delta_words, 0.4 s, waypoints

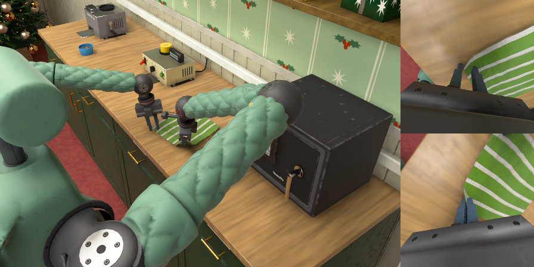R -76 945 1211, -10 96 27, 2 -27 96, 3. L -214 967 1339, 15 98 -9, 98 -14 10, 21. Camera 983, -1 60 80, 100 1 0

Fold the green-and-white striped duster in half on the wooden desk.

R right 0 close 1 L right 10 down 1 away 1 tipaway 1 tipright 7 close 15
